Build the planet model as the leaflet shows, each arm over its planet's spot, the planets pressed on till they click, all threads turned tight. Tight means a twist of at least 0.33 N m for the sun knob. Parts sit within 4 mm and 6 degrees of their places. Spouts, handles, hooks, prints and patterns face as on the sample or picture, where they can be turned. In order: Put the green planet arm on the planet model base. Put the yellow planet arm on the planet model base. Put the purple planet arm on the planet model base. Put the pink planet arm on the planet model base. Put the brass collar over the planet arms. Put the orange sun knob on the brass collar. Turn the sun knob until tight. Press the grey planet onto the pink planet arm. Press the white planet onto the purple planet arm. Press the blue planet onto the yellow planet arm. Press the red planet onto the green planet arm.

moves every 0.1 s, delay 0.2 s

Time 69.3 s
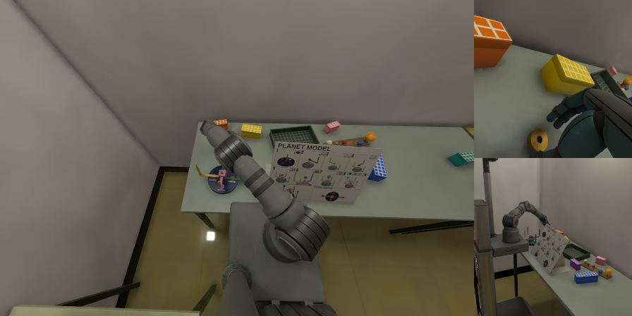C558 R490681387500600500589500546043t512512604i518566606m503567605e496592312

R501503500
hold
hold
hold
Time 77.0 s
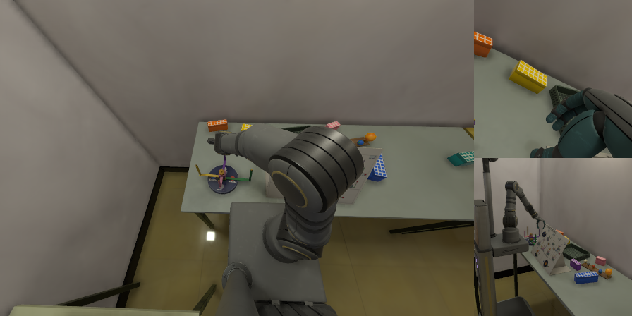C558 R505642351499600503559498581036t512515605i518564605m504563606e524545276

R558487537499487500500
R558488537499487500500
R557489536499486499500
R550491531500488499500
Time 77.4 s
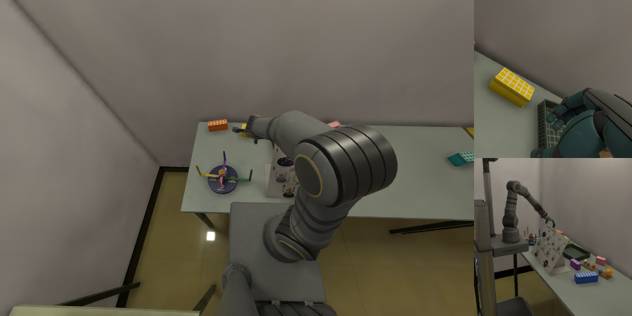C558 R525638363499600502545499589036t512515605i518564605m504563606e531544277

R541493525501490499500
R526495515
R513498507
hold
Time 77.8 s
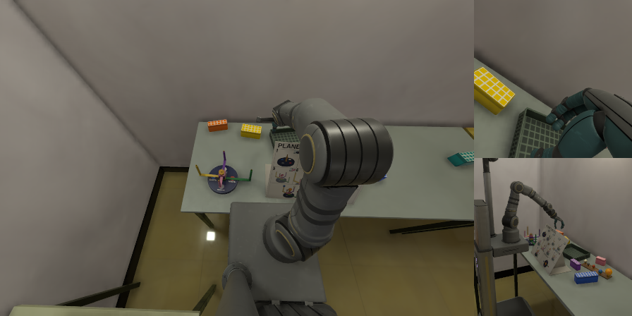C558 R543634374499600501531499595036t512515605i518564605m504563606e534545282

R500500501500499500500
hold
hold
hold
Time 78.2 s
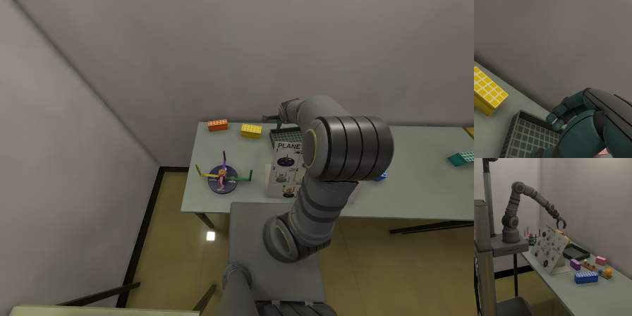C558 R546634376499600502529499596036t512515605i518564605m504563606e535545284

hold
hold
R501500499
R501501499
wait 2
R500500500
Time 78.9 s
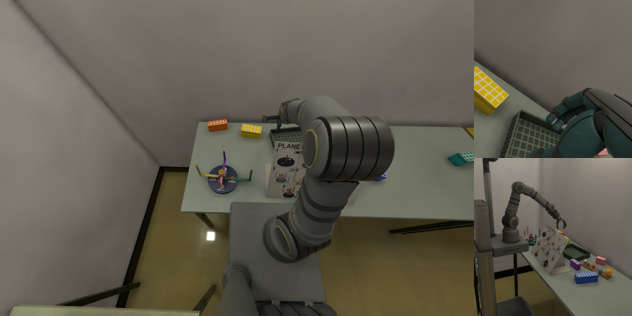C558 R546634376499600502529499596036t512515605i518564605m504563606e535545284

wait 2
B500498500
B500491500
B500480499
B500469499
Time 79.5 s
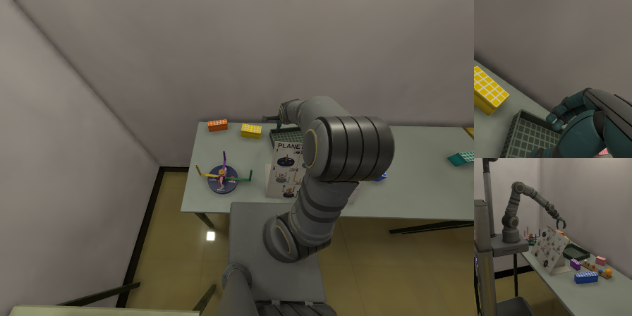C558 R546634376499600501529499596036t512515605i518564605m504563606e535545284

B500458499
B500449499
B500441499
B500436499
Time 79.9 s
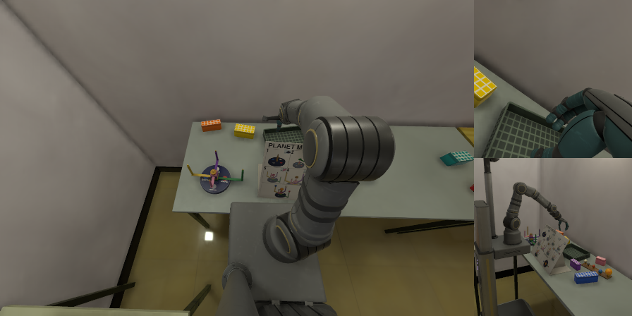C558 R547634376499600501529499596036t512515605i518564605m504563606e536545284

B500433498
B500433498
B500434499
B500438499
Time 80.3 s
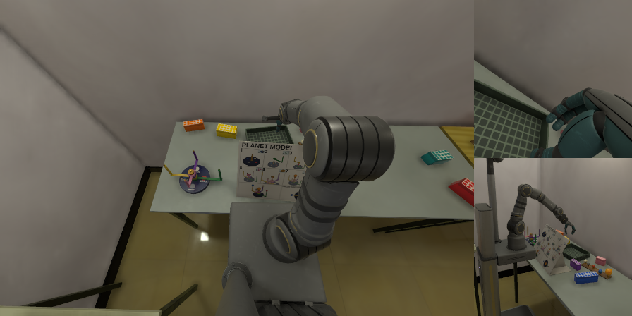C558 R546634376499600501529499596036t512515605i518564605m504563606e535545284

B500443498
B500451499
B500460499
B500471499
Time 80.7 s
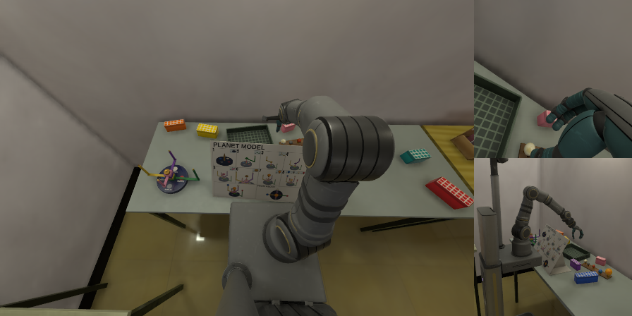C558 R546634376499600501529499596036t512515605i518564605m504563606e534545284

B500483499
hold
hold
hold
